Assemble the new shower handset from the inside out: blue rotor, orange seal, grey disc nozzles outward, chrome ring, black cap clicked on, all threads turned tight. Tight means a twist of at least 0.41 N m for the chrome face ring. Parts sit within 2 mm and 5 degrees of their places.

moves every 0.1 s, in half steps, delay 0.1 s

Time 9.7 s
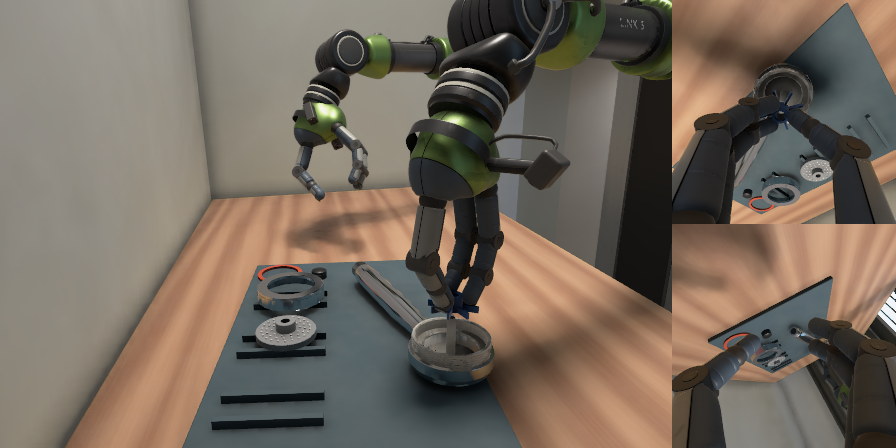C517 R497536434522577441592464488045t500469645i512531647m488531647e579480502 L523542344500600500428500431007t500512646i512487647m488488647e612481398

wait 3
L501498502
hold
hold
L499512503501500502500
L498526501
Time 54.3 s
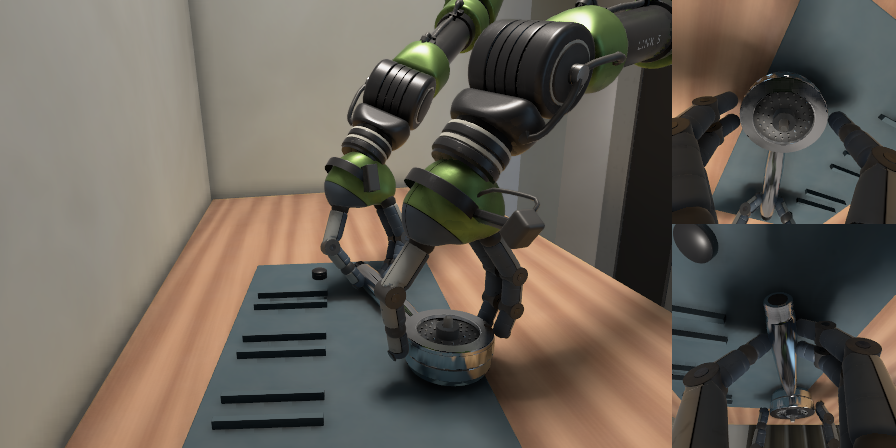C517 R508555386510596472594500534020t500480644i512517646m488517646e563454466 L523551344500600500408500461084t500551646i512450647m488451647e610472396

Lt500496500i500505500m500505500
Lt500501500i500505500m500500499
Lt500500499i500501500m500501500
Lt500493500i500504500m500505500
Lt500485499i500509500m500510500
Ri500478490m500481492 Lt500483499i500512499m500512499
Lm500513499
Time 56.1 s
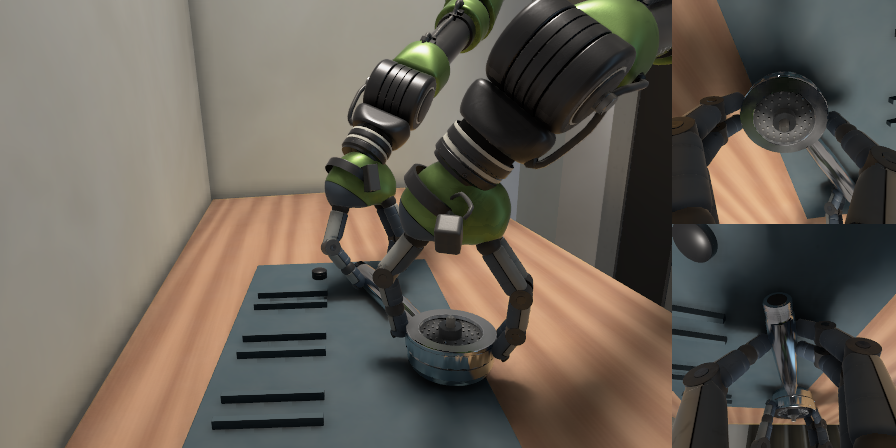C517 R508555386510596472594500534020t500480644i512517646m488517646e563454466 L523552345501600499410501544074t500547645i512456647m488455646e603470389

L501496502502644499500
L503496501502644499500
L504496503501644497500
L504496503501644497500
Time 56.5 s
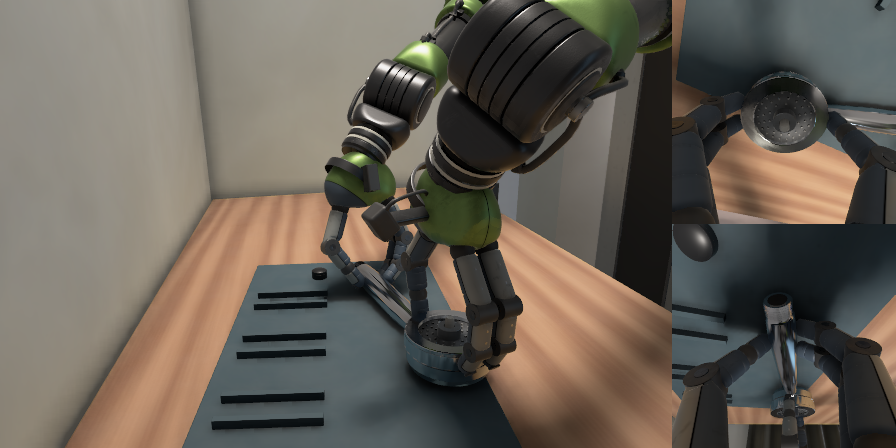C517 R508555386510596472594500534020t500480644i512517646m488517646e563454466 L523552344499600499471501596074t500547645i512457647m488456646e591465380

L504496503501644497500
L504496503501644497500
L503496501499644498500
L504496503498644496500
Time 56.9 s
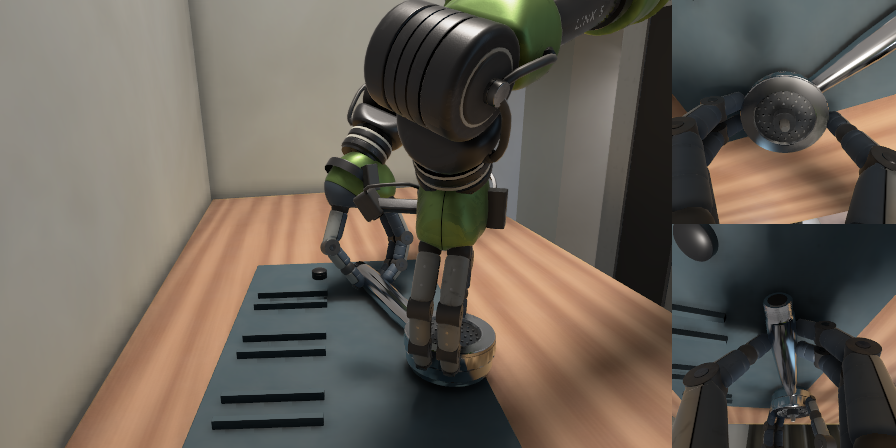C517 R508555386510596472594500534020t500480644i512517646m488517646e563454466 L523552345499600500549501587074t500547645i512457647m488456646e579459374

L505496502498644496500
L504496500498642496500
L504496500499642498500
L503496501499642498500
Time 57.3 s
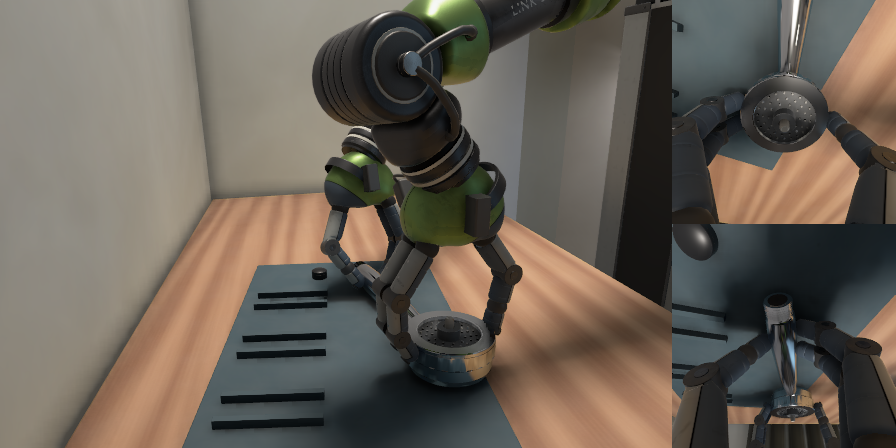C517 R508555386510596472594500534020t500480644i512517646m488517646e563454466 L523552345499600500597501524074t500547645i512457647m488456646e575458378

L503496501497644499500
L504496503497644499500
L505496502497644499500
L505496502497644499500
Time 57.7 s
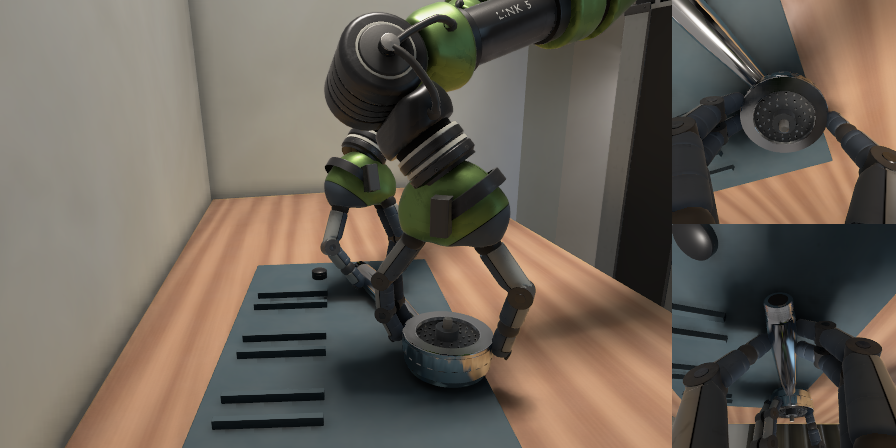C517 R508555386510596472594500534020t500480644i512517646m488517646e563454466 L523552345500600501584501446074t500547645i512456647m488455647e582463386

L504496500498644501500
L503496501498644501500
R502498504 L501498502500500500500
Li500510499m500516499
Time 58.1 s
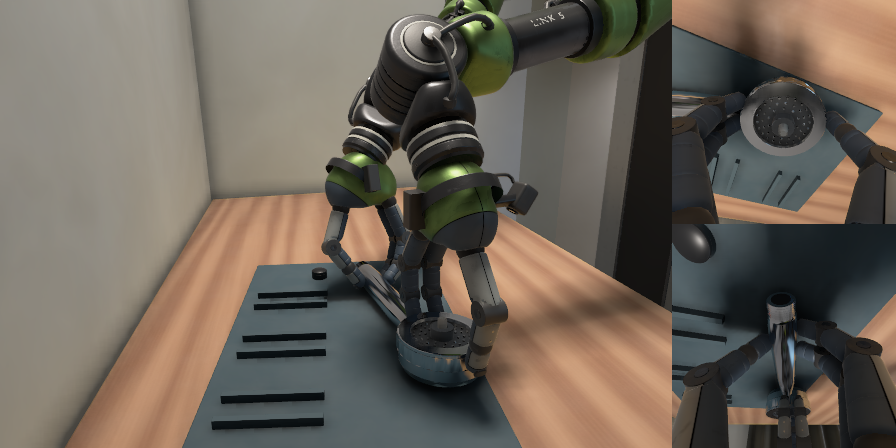C517 R508555386510596472594500534020t500481644i512518646m488517646e563455466 L523552345500600501520501402072t500546646i512459647m488454647e596469392

Li500506499m500517498
hold
hold
L501496502498500501500
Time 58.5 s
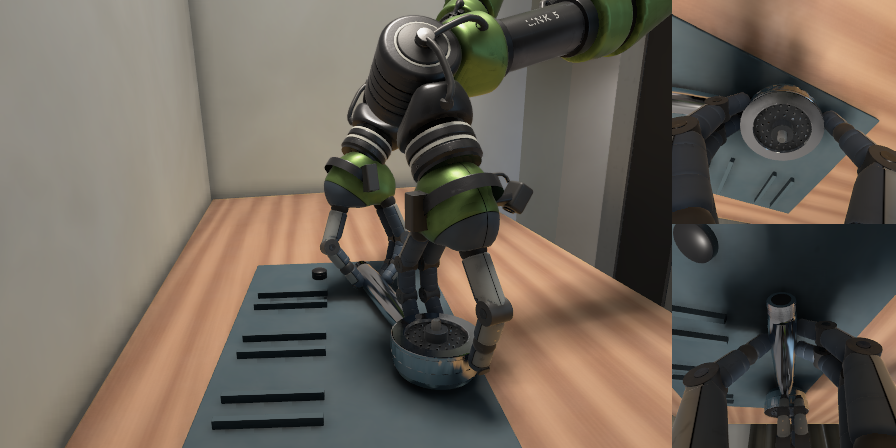C517 R508555386510596472594500533020t500480644i512518646m488516646e563454466 L523552345501600501537501407070t500545646i512461646m488454646e592468391

R506498504 L501496502499516503500t500478496i500513498m500524497
L501498502499532503500t500473495i500516498m500527496
L500498500499542503500t500471494i500519497m500530495
L501498502500546500500
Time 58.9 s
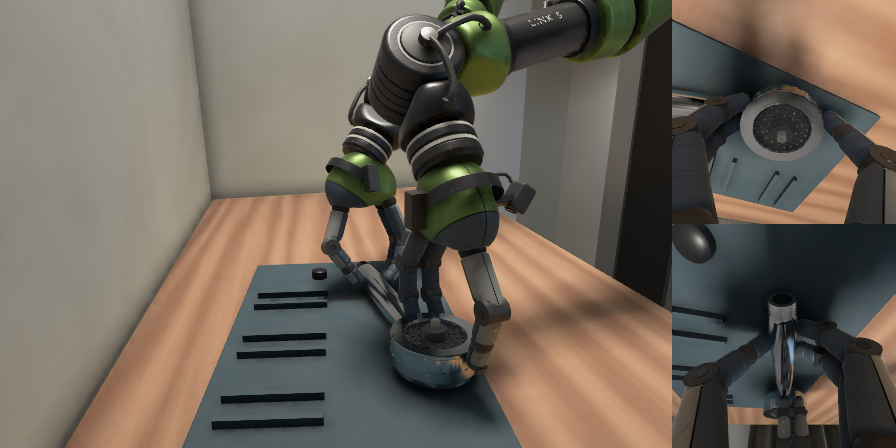C517 R508555386509596472594500533020t500481644i512518646m488516646e563455466 L523552345500600501531501405069t500544645i512461646m488454646e594468392

Rt500522491i500476489 L501496502500538500500
L502496504500530500500
hold
hold
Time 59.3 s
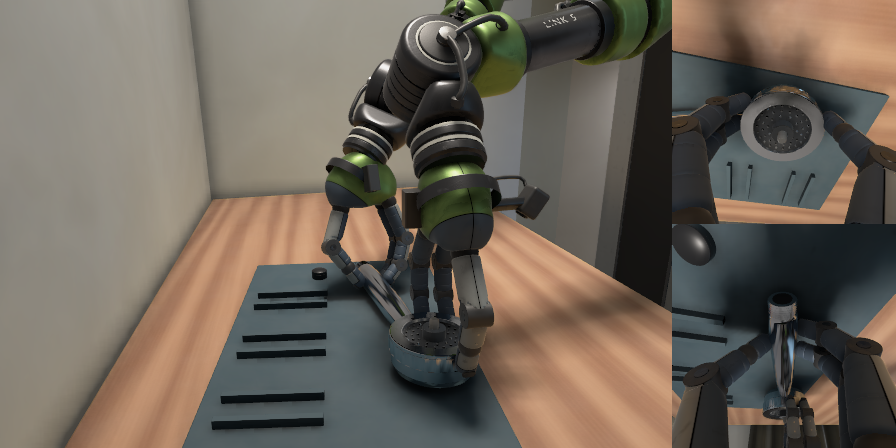C517 R508555387509596472594500533020t500481644i512518646m488516646e564455466 L523552344500600501511501401069t500544645i512462646m488454646e597469393

L500498504
L500498504500506500500
hold
hold
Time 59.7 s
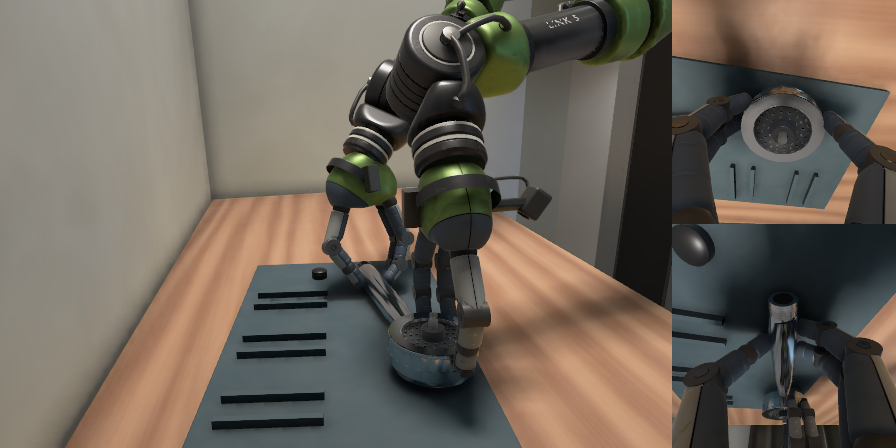C517 R508555387509596472594500533020t500481644i512518646m488516646e564455466 L523552344500600501507501400068t500544645i512462646m488455646e598469393

hold
Rt500511496i500487495m500491497 Lt500485498i500508499m500515499
Rt500501500i500499500m500499500 Lt500501500i500500501m500500501
Rt500499500i500501500m500501500 Lt500501500i500498500m500498500
Rt500497500i500502500m500502500 Lt500502500i500497500m500497500
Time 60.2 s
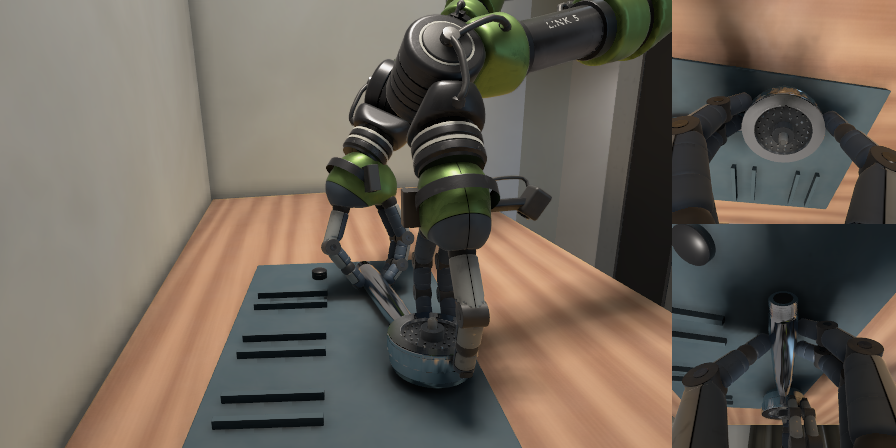C517 R508555387509596472594500533021t500480644i512519647m488517646e564455466 L523552344501600501506501400070t500545645i512462646m488454646e598469393

Rt500497500i500503500m500503500 Lt500502500i500496500m500496500
Rt500495500i500506500m500507500 Lt500506500i500489500m500493500
Rt500496501m500507500 Lt500506500m500497500
Lt500503500
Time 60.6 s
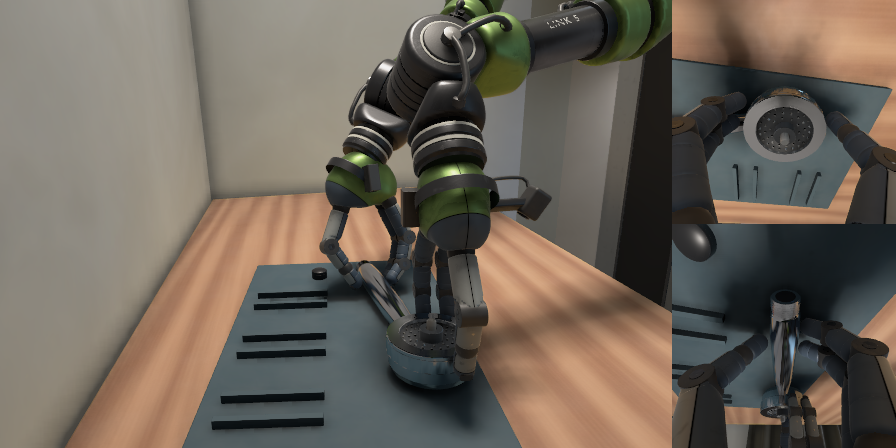C517 R508555386509596472594501534029t500476644i512523647m488521646e563454466 L523552345501600501505501400079t500550645i512457647m488450647e598470393

Lm500501500
Lt500499500
R500492504t500495500i500505499m500505500 L503490501i500499500
R499482507m500505500 L501478502
R499468512i500504500 L500458504
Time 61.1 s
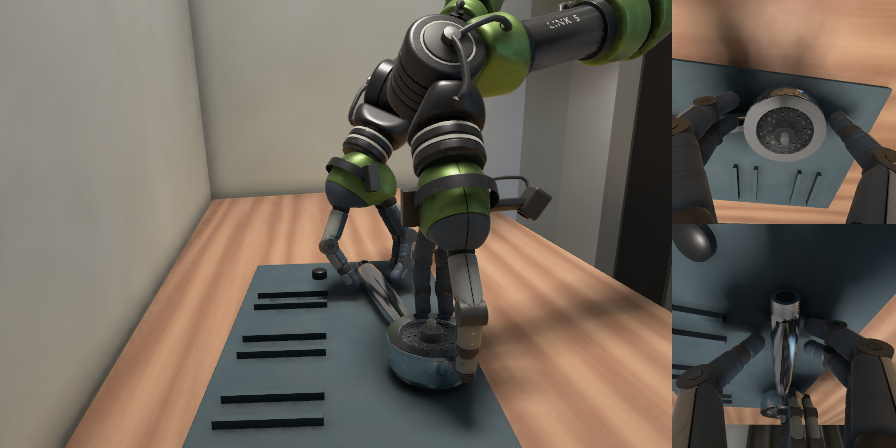C517 R508555386510596472594500534038t500472645i512527647m488527646e563455466 L523551345501600501505501400086t500552645i512450647m488449647e598470393

R498458514t500498500 L498440510501502502500
R499454516497504499500t500492500i500507500m500508500 L485436532501506502500t500491500i500508500m500509500
R499452516494510496500t500484500i500515500m500516500 L464448567498510501500t500487500i500512500m500512500
R501450529489518492500t500477500i500522500m500523500 L445466599498514501500t500487500i500512500m500512500
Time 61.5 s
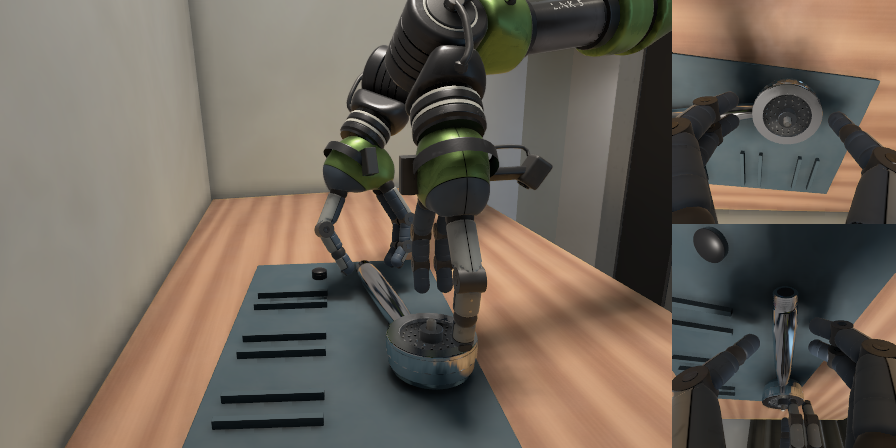C517 R508549388509596472594500534049t500467645i512532647m488532647e567459472 L522544346500600501504501400082t500550645i512451647m488451647e600470395

R502444553485530487500t500474500i500526500m500526500 L430480620498516501500t500488500i500512500m500512500
R505444585479540481500t500474500i500525500m500524500 L425490627500516500500t500488500i500512500m500512500
R507446613473546478500t500481500i500520500m500519500 L424496630500516500500t500488500i500512500m500512500
R508454632471550474500t500489499i500513499m500513499 L426500629500516500500t500488500i500512500m500512500
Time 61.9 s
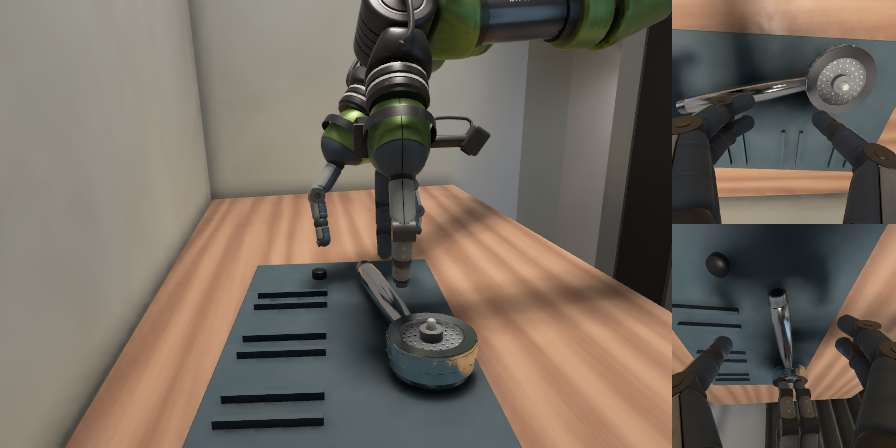C517 R507541395510593464598497520108t500436646i512561647m488561647e573465482 L512539363500600500496500400050t500534645i512467647m488466647e596469398

R509462643470552470500 L428506628501518502500t500493500i500507500m500508500
R510470640472550467500m500502500 L428516625501518502500t500497499i500503499m500503499
R508474628475546468500t500499500 L430526620501516502500t500497500i500503500m500503500
R507480604479536472500 L441538601500514500500t500498500i500502500m500502500
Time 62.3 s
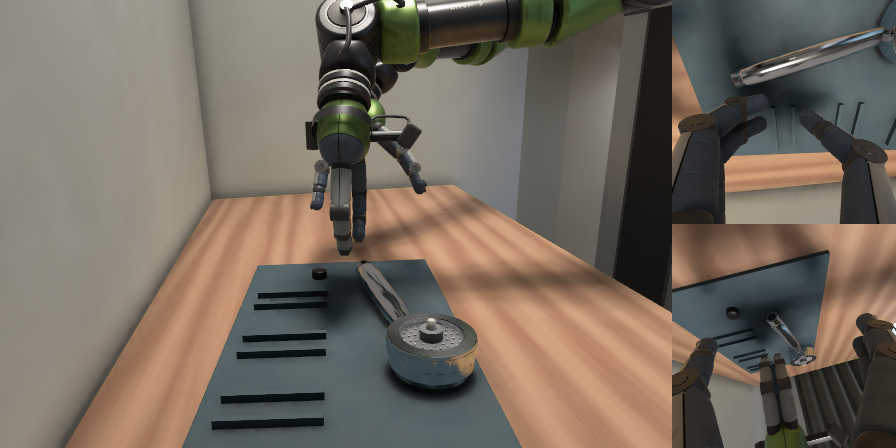C517 R508534416511583446598482493126t500426645i512574647m488574646e585471500 L499540384500600500486499401029t500523645i512477647m488477646e586467402

R505484578483526479500 L455544576500512500500t500495499i500505499m500505499
R505490551488516486500 L472546547501510502500t500500501i500501500m500501500
L486538525501506502500t500496499i500503499m500503499
R503496510498504496500 L496526511501504502500t500500501i500501501m500501501
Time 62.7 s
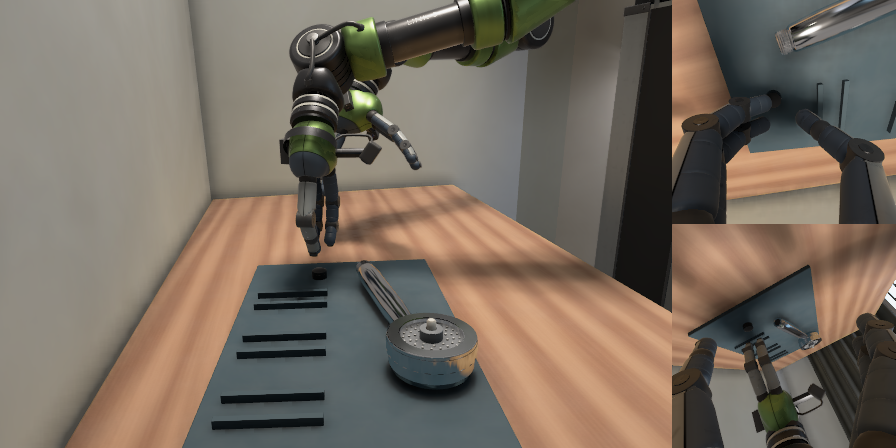C517 R509531431512575435592467479126t500425645i512574647m488574647e593472508 L490547398500600499479499402023t500520645i512480646m488480646e575461407

Lt500497499i500502500m500502500
L503504501t500501501i500500501m500500501
hold
hold
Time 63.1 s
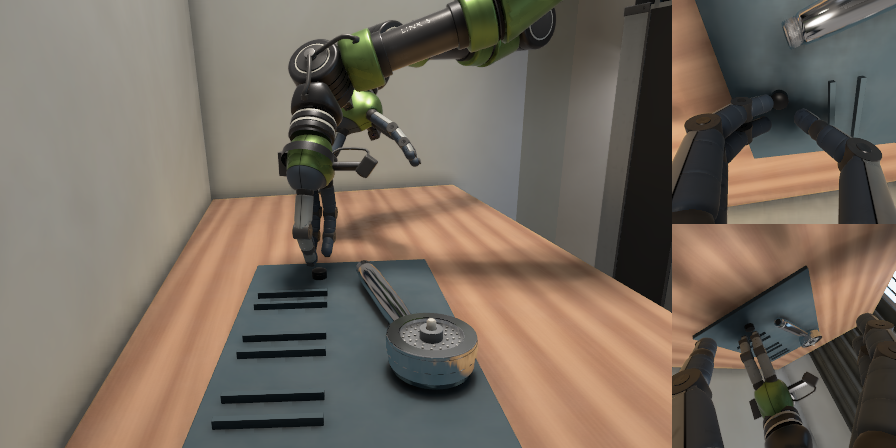C517 R509530432512574434591465477126t500425645i512574647m488574647e593472508 L489551399499600499477499403021t500519646i512481647m488481647e573460408

Lt500501500
hold
hold
R502500499
L502500499
hold
R502500499
L502498499
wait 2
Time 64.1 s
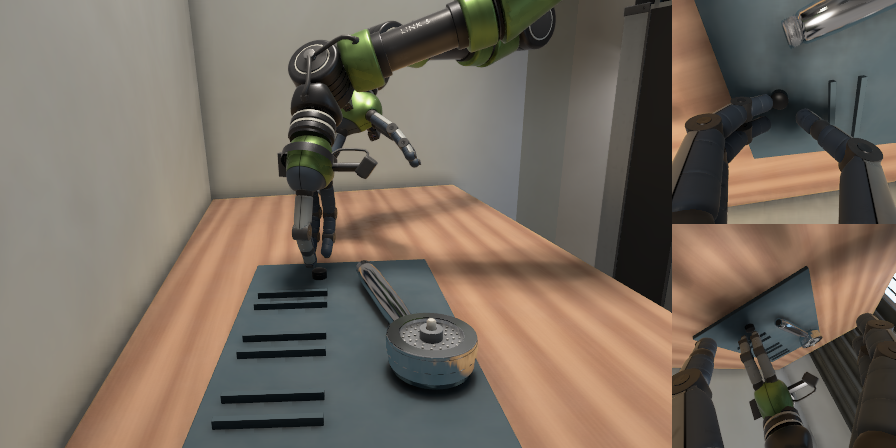C517 R509531432512574434591465477126t500425645i512574647m488574647e593472508 L489551399499600499477499403022t500520646i512481647m488481647e572460408

L507510501500502500500
L511522504501502497500
L511528504
L506526504
L504520503500502500500
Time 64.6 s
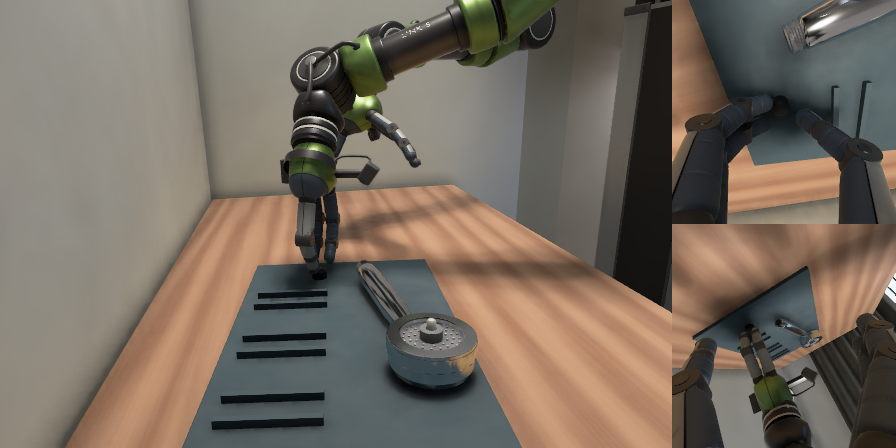C517 R509531432512574434591466477126t500425645i512574647m488574647e593472508 L490553399500600500476500403022t500520646i512481647m488481647e572459408

L503514501
L503508501
hold
hold
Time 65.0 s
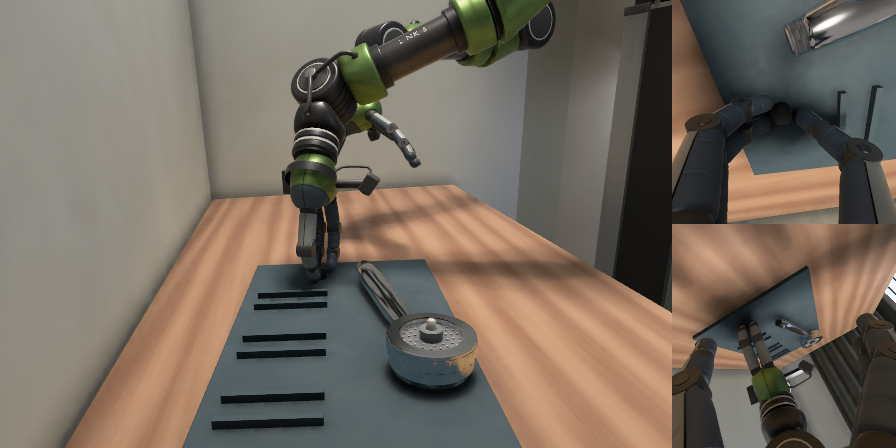C517 R509531432512574434591466477126t500425645i512574647m488574647e593472508 L491557400500600500475500403022t500520646i512481647m488481647e569458408

Lt500496500i500505500m500505500
Lt500495500i500506500m500506500
Lt500495500i500506500m500506500
L502498499t500495500i500506500m500506500
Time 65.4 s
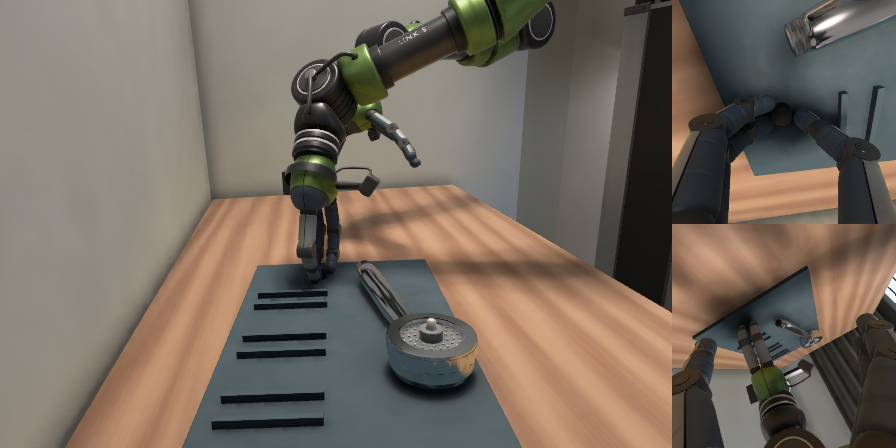C517 R509531432512574434591466477126t500425645i512574647m488574647e593472508 L491557400500600500475500403016t500517646i512484647m488484647e569458408

Lt500499499i500502499m500502499
Lt500496498i500504498m500504498
Lt500495498
Lt500494498
hold
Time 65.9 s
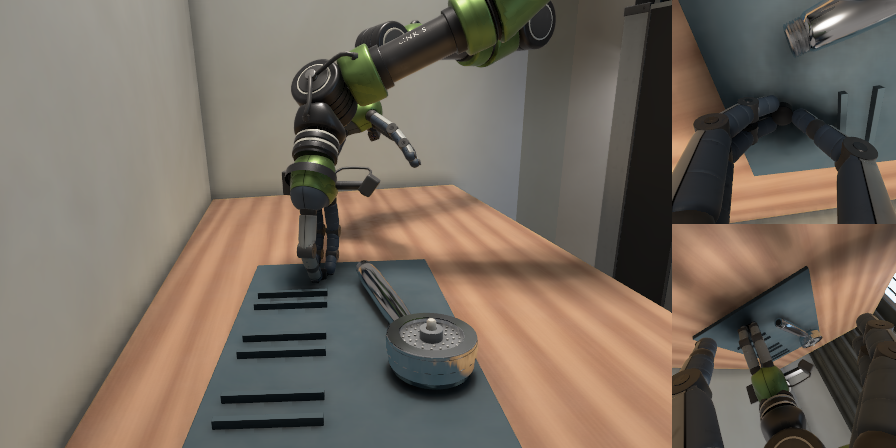C517 R509531432512574434591465477126t500425645i512574647m488574647e593472508 L491557400500600500475500403013t500516645i512487647m488486647e569458408

hold
L503482501
L504468498
L511446486
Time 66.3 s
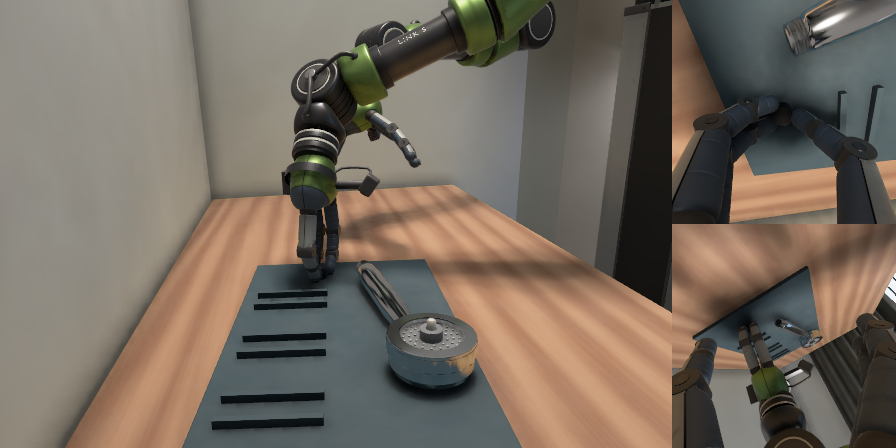C517 R509531432512574434591466477126t500425645i512574647m488574647e593472508 L491557400500600500475500403012t500516645i512486647m488486647e570458408

L522434469
L536432442
L552440416
L563454394
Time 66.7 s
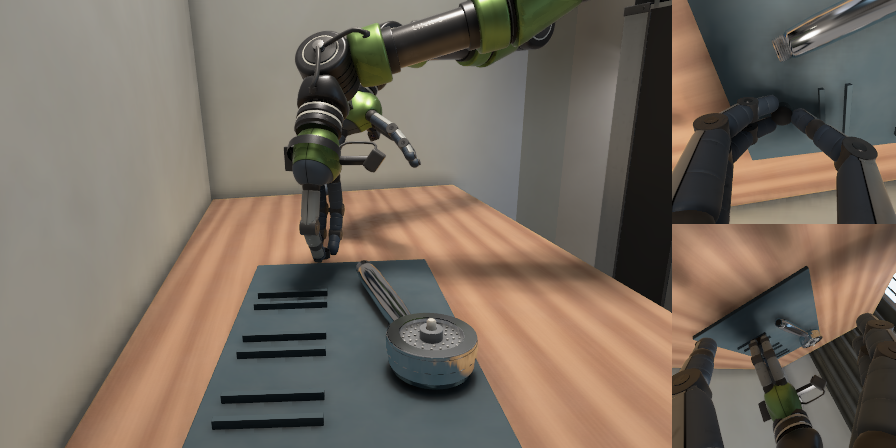C517 R509531432512574434591465477126t500425645i512574647m488574647e593472508 L492549397500600500475500403012t500516645i512486647m488486647e579463406

L572468379
L574480371
L577490368
L580494368
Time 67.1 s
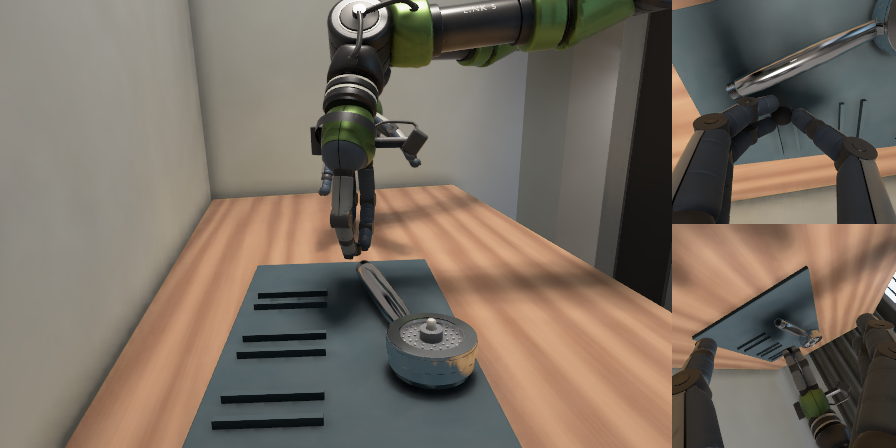C517 R509531432512574434591465477126t500425645i512574647m488574647e593472508 L503541377500600500475500403012t500516645i512486647m488486647e592468400

L578496369
L571498382
L562498395
L549500419
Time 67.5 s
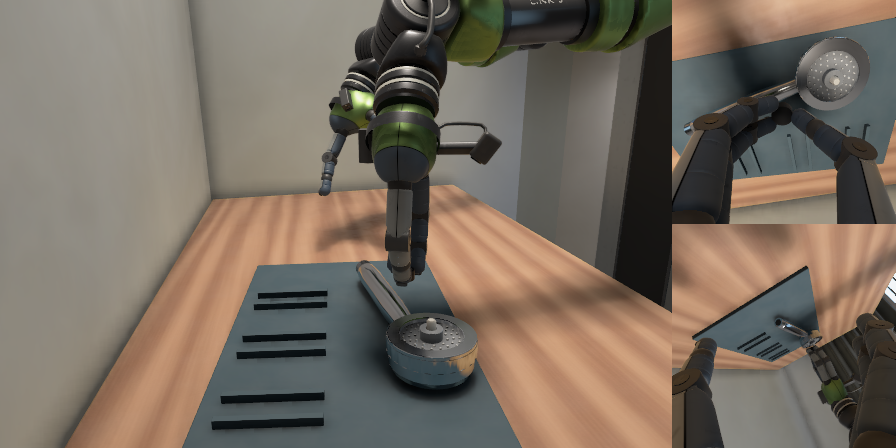C517 R509531432512574434591465477126t500425645i512574647m488574647e593472508 L516541356500600500475501403012t500516645i512486647m488486647e602471397

L536498442
L521498467
hold
hold
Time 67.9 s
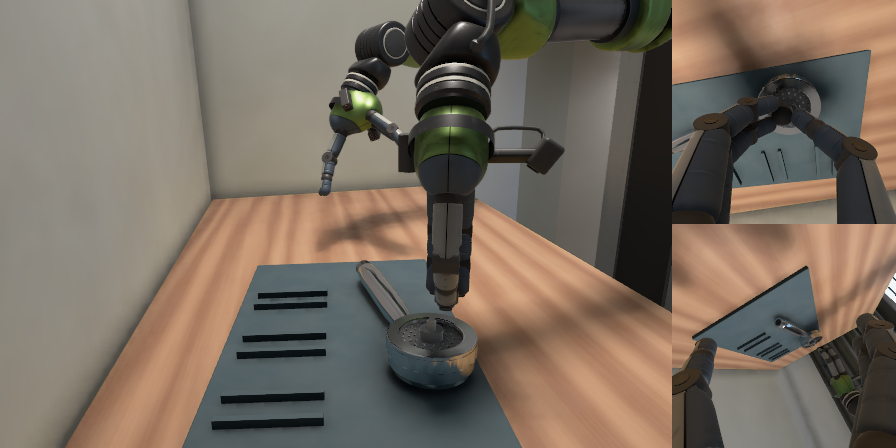C517 R509531432512574434591466477126t500425645i512574647m488574647e593472508 L522541345500600500475500403012t500516645i512486647m488486647e605471396

R503498501
hold
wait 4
L502498504
hold
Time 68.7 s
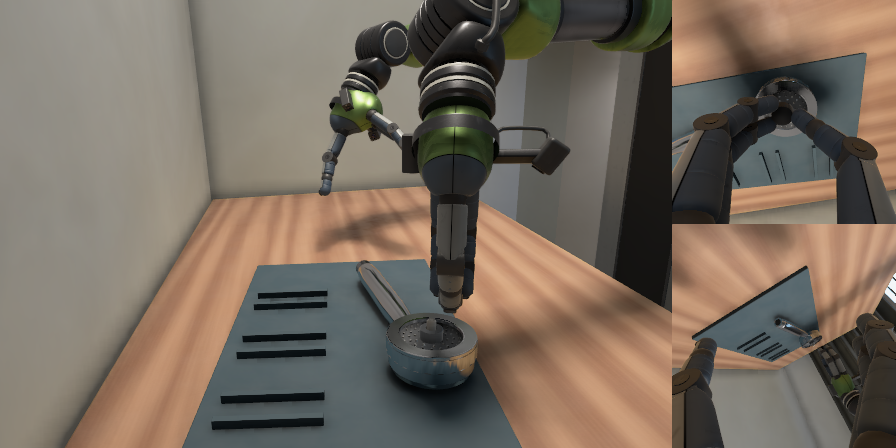C517 R509531432512574434591466477126t500425645i512574647m488574647e593472508 L523541344500600500475500403012t500516645i512486647m488486647e605471396

hold
hold
L491500500
L481502498
L477506498
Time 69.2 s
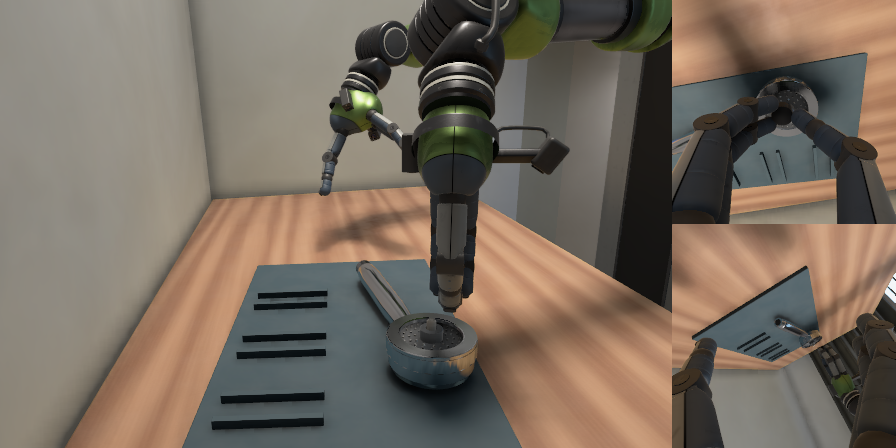C517 R509531432512574434591466477126t500425645i512574647m488574647e593472508 L523541344500600500475500403012t500516645i512486647m488486647e605471396

L479510497
L487514500499500503500
L496516500
L501518502
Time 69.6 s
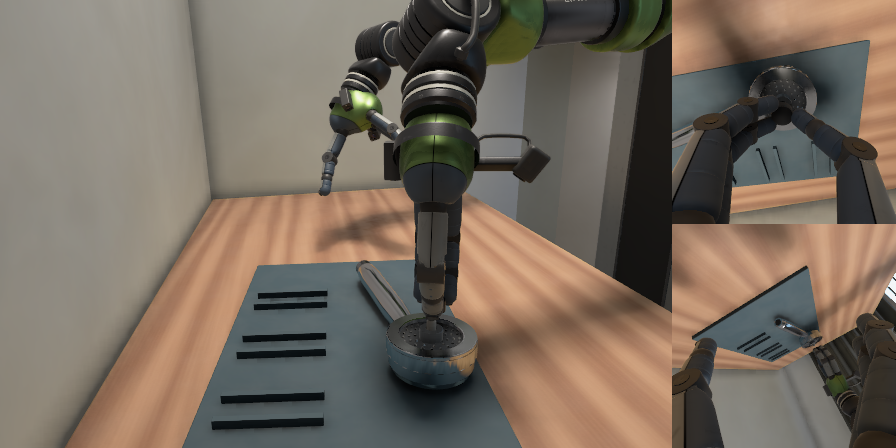C517 R509531432512574434591466477126t500425645i512574647m488574647e593472508 L519542343500600500475500403012t500516645i512486647m488486647e601470394

L501516502
L501512502
L500508500t500497499m500503499
Lt500499500i500501500m500501500
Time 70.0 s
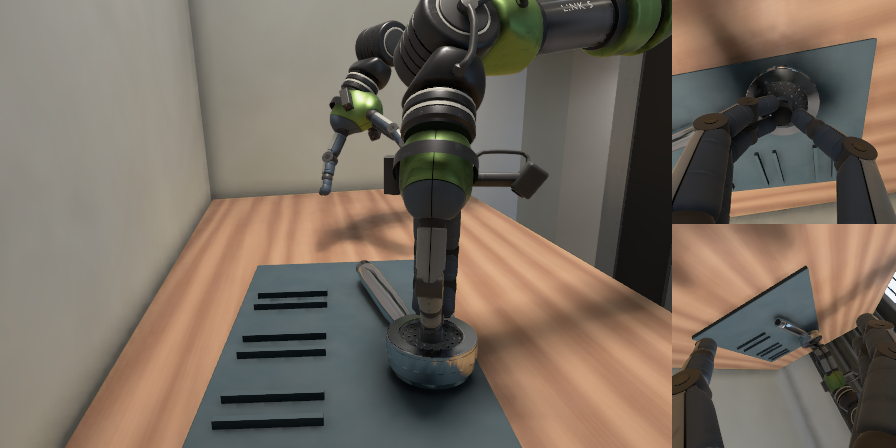C517 R509531432512574434591466477126t500425645i512574647m488574647e593472508 L519545343499600500475499403012t500516645i512486647m488486647e601470394

Lt500501500i500499500m500499500
Lt500502500i500498500m500498500
Lt500503500i500497500m500497500
Lt500503500i500496500m500496500
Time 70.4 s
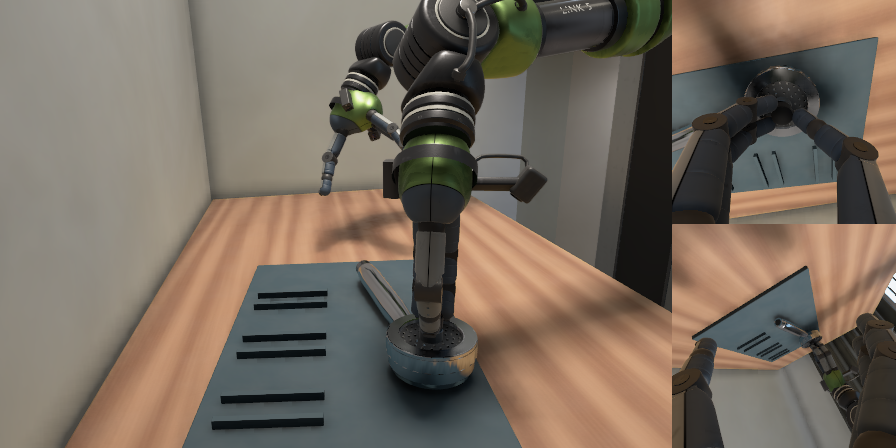C517 R509531432512574434591466477126t500425645i512574647m488574647e593472508 L519546343499600500475499403015t500517646i512485647m488485647e601470394

Lt500502500i500497500m500497500
Li500497500
Li500499500
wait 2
L501490502
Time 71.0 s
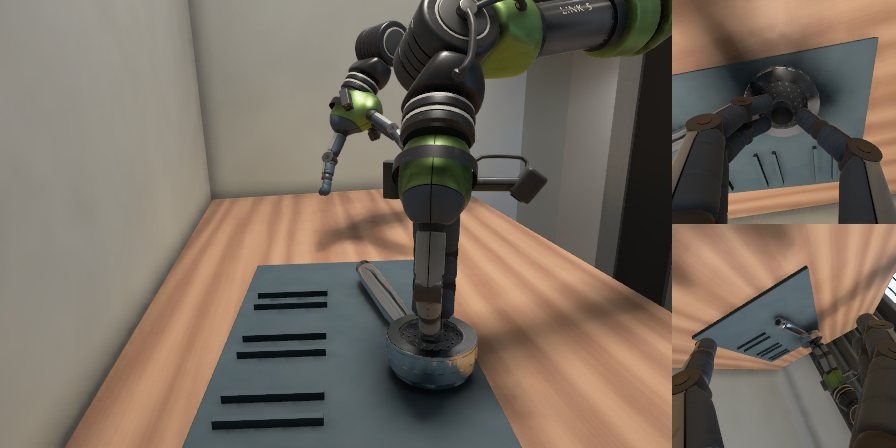C517 R509531432512574434591466477126t500425645i512574647m488574647e593472508 L519546343499600500475499403022t500520646i512481647m488481647e601470394

L502482504
L504478507
L504478513
L508482521
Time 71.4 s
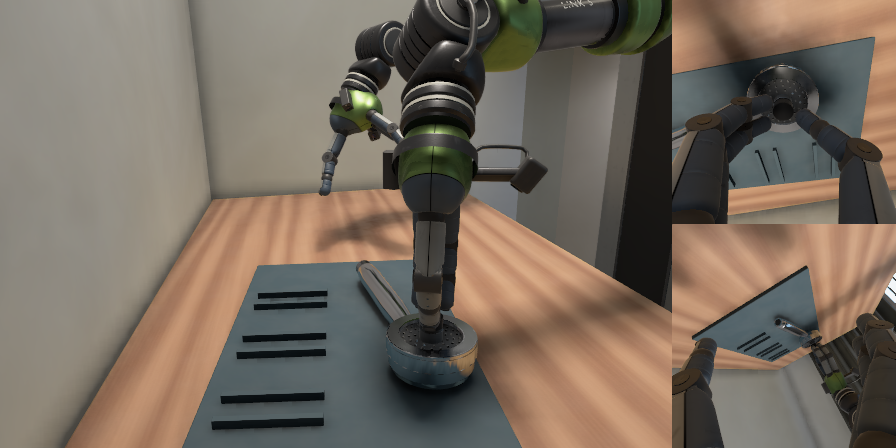C517 R509531432512574434591466477126t500425645i512574647m488574647e593472508 L519544344499600499475499403022t500520646i512481647m488481647e601470394

L509488527
L509496527
L506500521
L504506516
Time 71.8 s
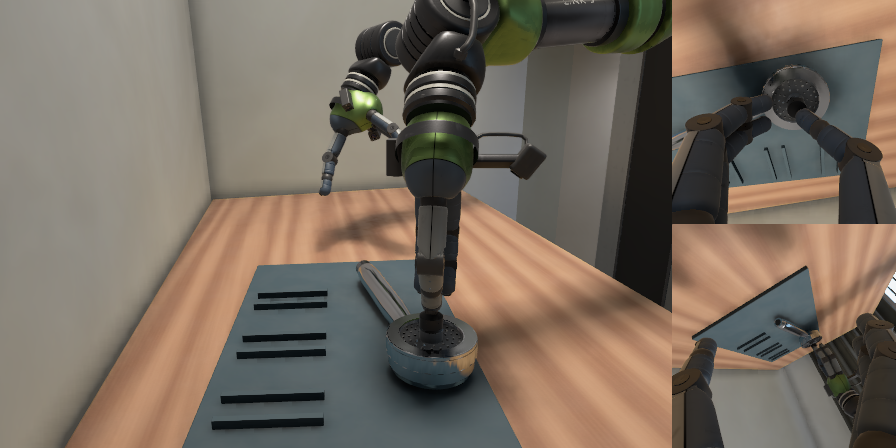C517 R509531432512574434591466477126t500425645i512574647m488574647e593472508 L520542348499600499475499403022t500520646i512481647m488481647e604471396

L502510508
L502514504
L503514501
L504518503
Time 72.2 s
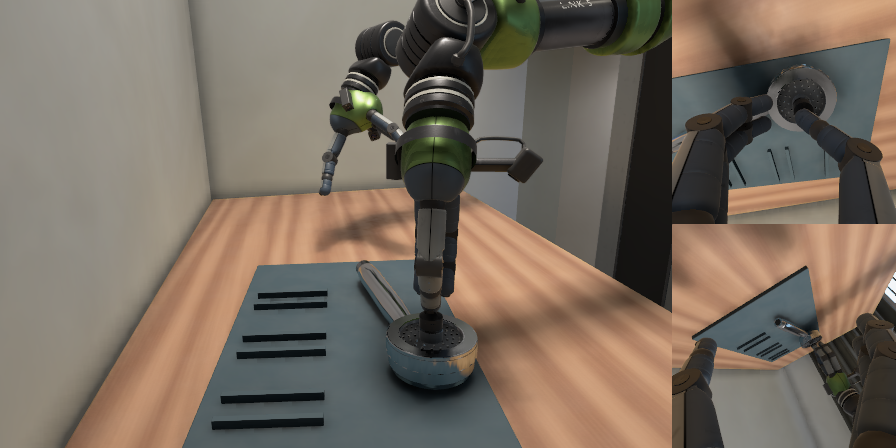C517 R509531432512574434591466477126t500425645i512574647m488574647e593472508 L520543349499600499475499403021t500519645i512481647m488481647e604471396

L504520503t500502501
L502522504
L504524503
L504524503504500498500t500503502
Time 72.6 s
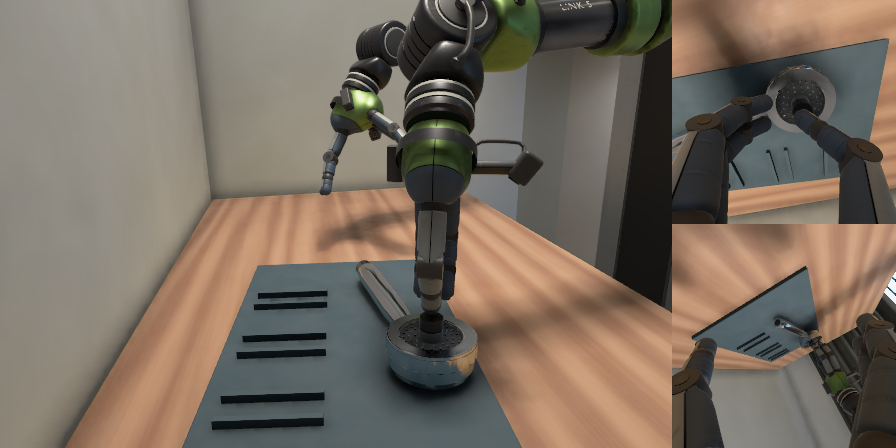C517 R510530432512574434591466478126t500425645i512574647m488574647e593472508 L520544349499600498476498403020t500518644i512481647m488481647e604471396

Lt500504502
Lt500505503
Lt500506503
hold
Lt500507504
L504514504
L504498504t500508504
L504478503t500517503i500492499m500492499
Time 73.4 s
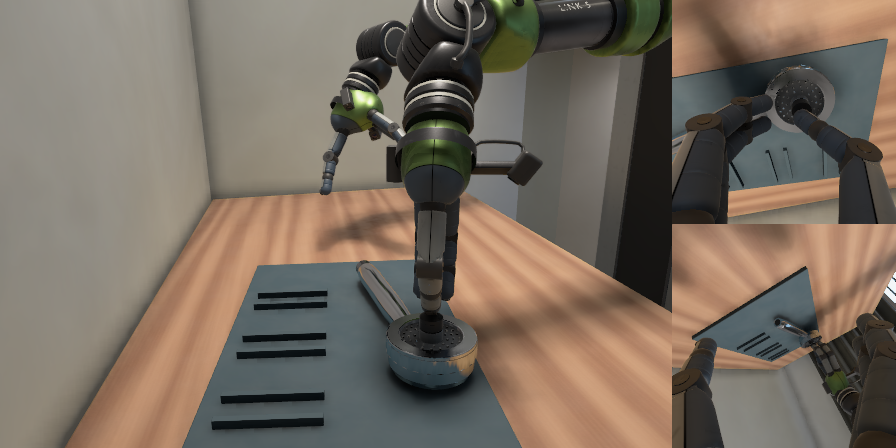C517 R510530432512574434591466477126t500425645i512574647m488574647e593472508 L520544349499600497476497403020t500518644i512481647m488481647e604471396

L506456499t500528501i500483499m500483499
L512438492t500532499i500476500m500476500
L522430487t500523498i500473500m500473500
L534436479t500519498i500473500m500473500
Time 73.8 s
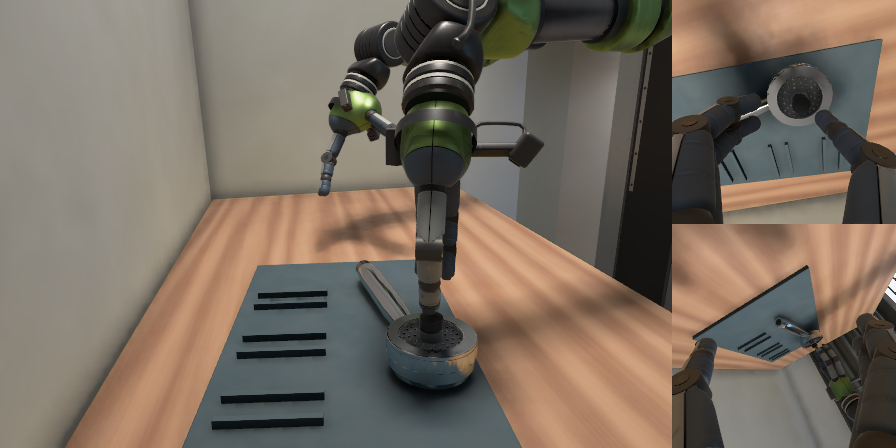C517 R509531432512574434591465477126t500425645i512574647m488574647e593472508 L520538349500600499475499403061t500544647i512466647m488466647e605471397

L545446469t500519499i500473499m500473499
L554458460t500515500i500481500m500481500
L556470456t500511501i500487500m500487500
L555478457t500506500i500492500m500492500
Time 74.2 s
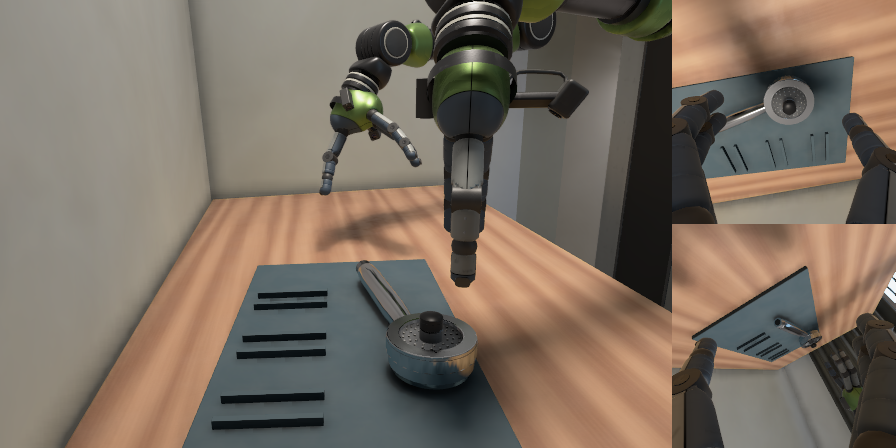C517 R510530432512574434591466477126t500425645i512574647m488574647e593472508 L527529344499600500475499403118t500569646i512434647m488434647e610472398

L548486462m500496500
L538490472
hold
L511496495
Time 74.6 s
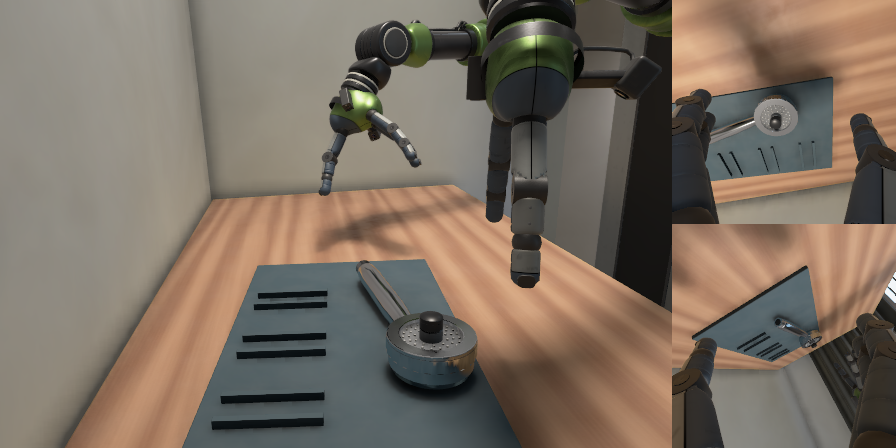C517 R509531432512574434591466477126t500425645i512574647m488574647e593472508 L534526337499600500475500403126t500575646i512426647m488426647e614472399

hold
hold
hold
hold
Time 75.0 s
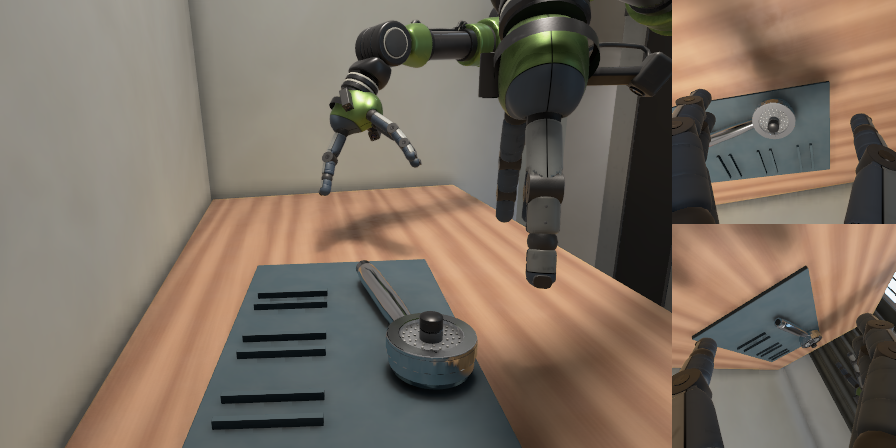C517 R509531432512574434591466477126t500425645i512574647m488574647e593472508 L536526336499600500475500403126t500575646i512426647m488426647e614472399

hold
hold
hold
hold
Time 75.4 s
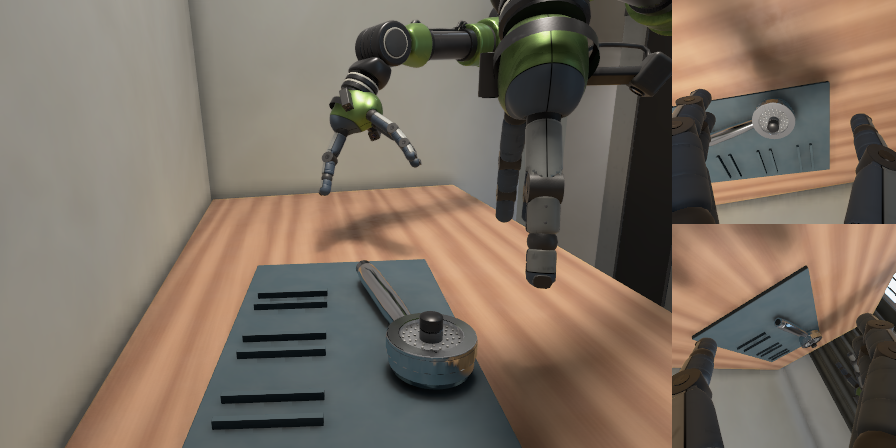C517 R509531432512574434591466477126t500425645i512574647m488574647e593472508 L536526336500600500475499403126t500575646i512426647m488426647e614472399

hold
hold
hold
hold
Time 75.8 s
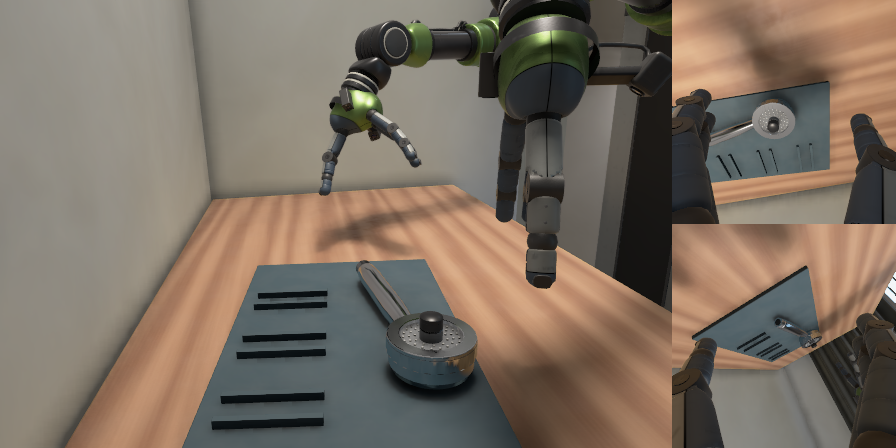C517 R509531432512574434591466477126t500425645i512574647m488574647e593472508 L536526336500600500475499403126t500575646i512426647m488426647e614472399

done
